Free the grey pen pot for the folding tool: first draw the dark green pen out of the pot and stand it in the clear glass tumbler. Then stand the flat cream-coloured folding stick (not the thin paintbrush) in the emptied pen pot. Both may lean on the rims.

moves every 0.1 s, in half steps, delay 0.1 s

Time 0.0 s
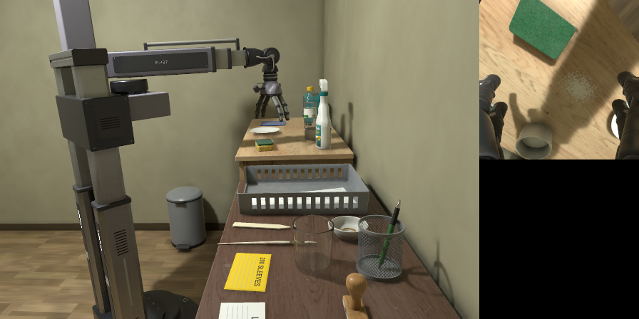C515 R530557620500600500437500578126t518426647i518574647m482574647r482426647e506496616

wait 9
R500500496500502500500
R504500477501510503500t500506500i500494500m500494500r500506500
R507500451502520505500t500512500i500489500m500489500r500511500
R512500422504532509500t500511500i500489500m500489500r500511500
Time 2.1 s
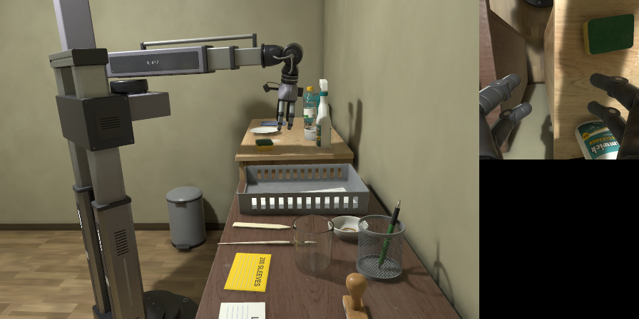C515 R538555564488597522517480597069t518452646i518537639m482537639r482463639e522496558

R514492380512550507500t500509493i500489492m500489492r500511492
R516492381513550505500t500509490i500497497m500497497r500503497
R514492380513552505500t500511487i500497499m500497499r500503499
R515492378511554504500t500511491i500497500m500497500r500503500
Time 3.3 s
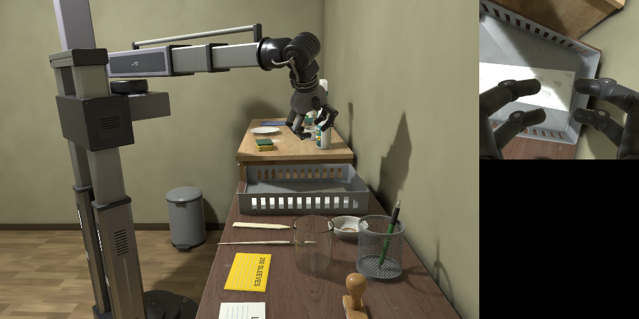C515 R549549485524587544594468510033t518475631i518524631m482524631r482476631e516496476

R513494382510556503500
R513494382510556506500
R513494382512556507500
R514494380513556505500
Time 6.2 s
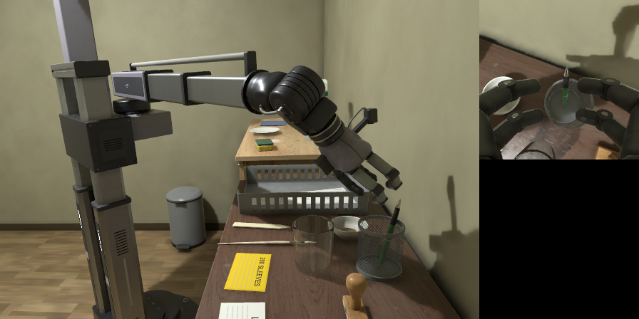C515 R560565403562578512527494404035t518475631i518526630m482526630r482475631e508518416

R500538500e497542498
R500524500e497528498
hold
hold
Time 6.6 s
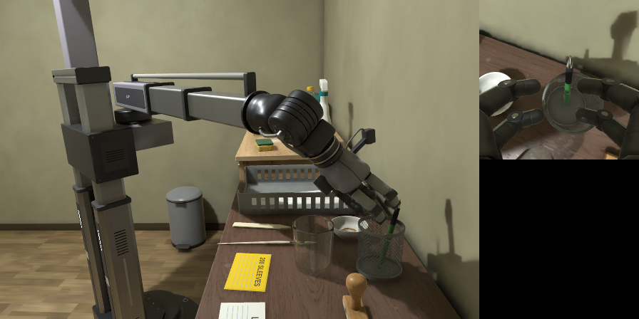C515 R560571403563576512526494404035t518475631i518526630m482526630r482475631e508524416

R511498497
R524500495
R537500495
R543500497t500504500i500497500m500497500r500503500
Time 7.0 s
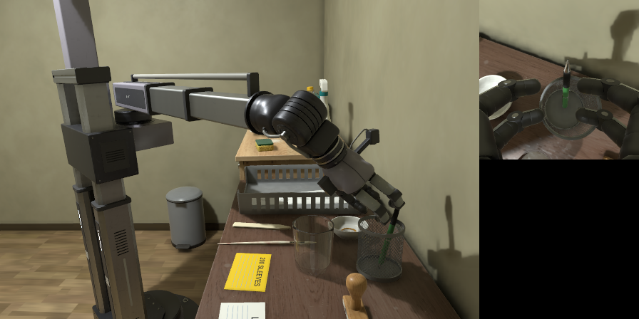C515 R564571402563576512526494404035t518475631i518526630m482526630r482475631e512524415

R544500499t500505500i500495500m500495500r500505500
R539500504t500506499
R530500508i500495500m500495500r500505499
R521500507t500502500i500495500m500495500r500505500
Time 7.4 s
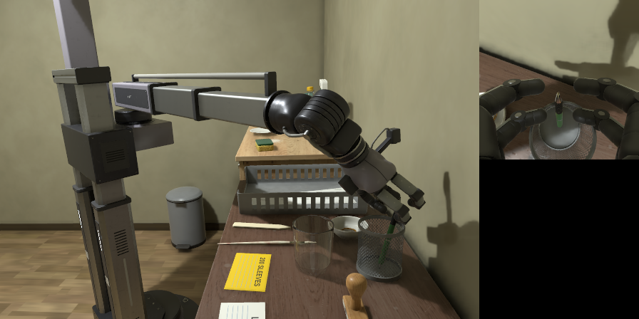C515 R573571403563576512526494404025t518480631i518521630m482521630r482479631e520524416

R511500501t500501500i500495500m500495500r500505500
Rt500502500i500495500m500495500r500505500
Rt500503500i500495500m500495500r500505500
Rt500504500i500495500m500495500r500505500
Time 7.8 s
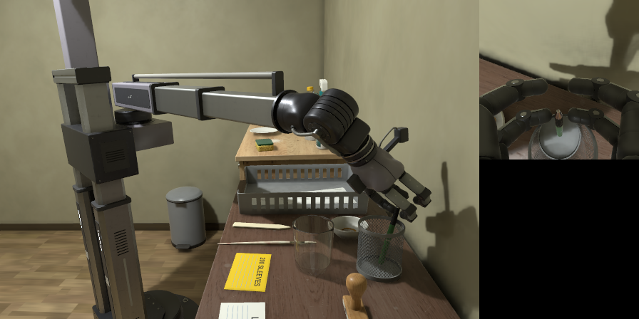C515 R575571403563577512526494404017t518483630i518515630m482515630r482485631e521524416

Rt500504500i500495500m500495500r500505500
R500500500t500504500i500495500m500495500r500505500
Rt500504500i500495500m500499500r500501500
Rt500504500i500495500m500501499r500500499
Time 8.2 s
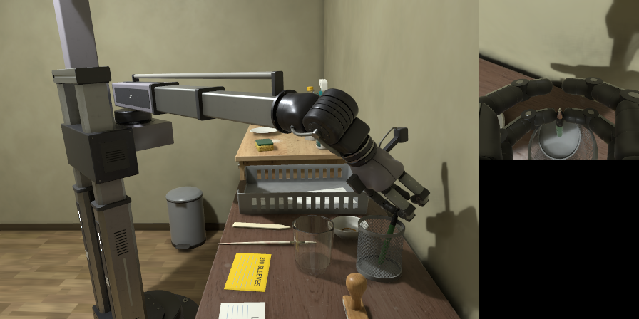C515 R575571403563576512526494404006t518488631i518509631m482511631r482489631e521524416

Rt500504500i500495500m500501499
Rt500504500i500497500
Rt500504500
Rt500500499
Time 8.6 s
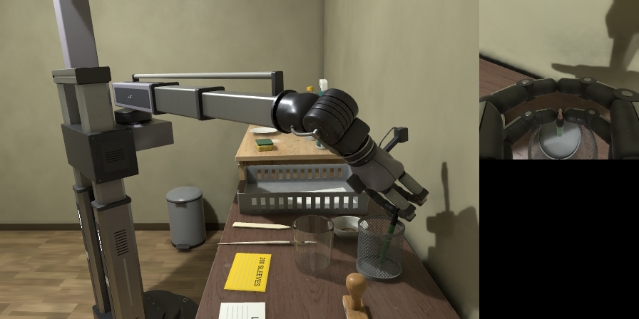C515 R575571403563576512526494404000t518492631i518506631m482512630r482489631e521524416

R500498500t500501498i500496497m500497498r500503498
R497492501500500496500
R496486500501500489500i500496498m500497499r500503499
R488478498503500483500r500503499
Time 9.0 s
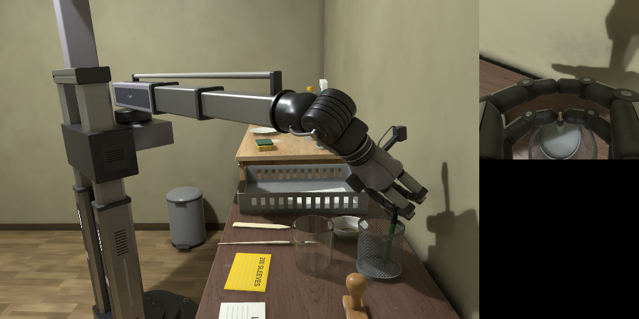C515 R574569403566574513526493404000t518492630i518505630m482512630r482490630e519524416

R478468495505500478500
R464452494508500470500
R454440493506500464500
R449430492506500460500
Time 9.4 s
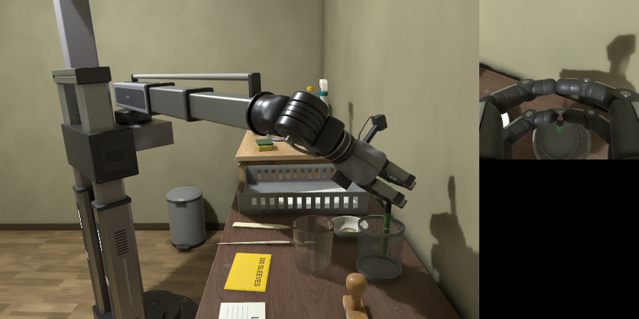C515 R567559402581557515524492403000t518492630i518504630m482512630r482490630e505524413

R449426492507500458500
R448424494508498461500
R443430496506496464500i500498498
R432452503503488474500
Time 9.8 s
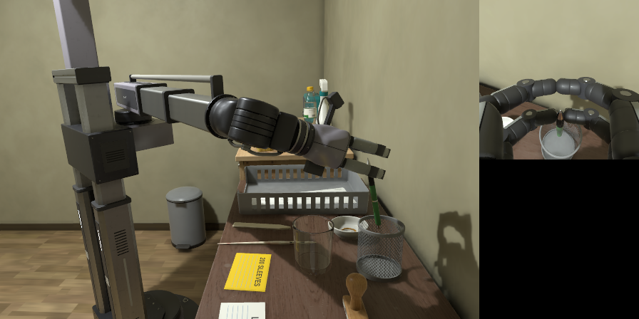C515 R556543400593531519523490403000t518492630i518504630m482512630r482490630e487524411

R419476514500482488500t500501499
R412494517497478496500
R416502519496476500500
R423504519495478502500
